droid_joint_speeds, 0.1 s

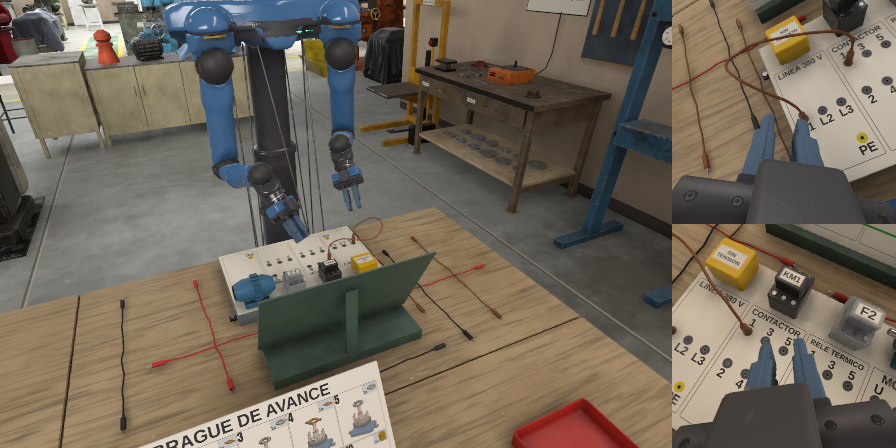R joints -10 -13 125 14 -72 -29, 469 -96 147, 59 33 -74, 60 -79 12, 21. L joints -26 -28 137 -15 -66 -12, 392 118 165, 70 -9 -70, -47 -80 -37, 21. Torso joints 786. Base. Camera 1522 -424 846, -79 33 -51, 40 92 -2

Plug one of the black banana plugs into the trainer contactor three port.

[0.08, -0.02, 0.01, 0.07, 0.00, -0.07, 0.78, -0.12, 0.03, -0.01, -0.10, -0.06, 0.10, 0.78, 0.000, -0.001, -0.096, 0.18]
